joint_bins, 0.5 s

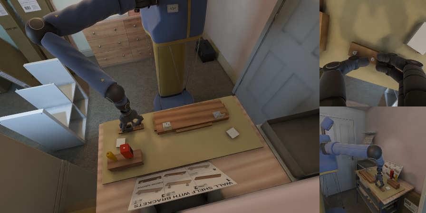R joints 96 63 -123 110 -62 -7 -152, 629 -465 32, 1 0 -100, 29 -96 0, 15, tips 0 -20 158, 15 18 160, -15 18 160. Torso joints 826. Camera 1126 -333 914, -57 7 -82, 22 97 -7

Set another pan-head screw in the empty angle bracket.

128 128 128 128 128 128 128 0 128 130 128 128 124 128 128 125 128 128
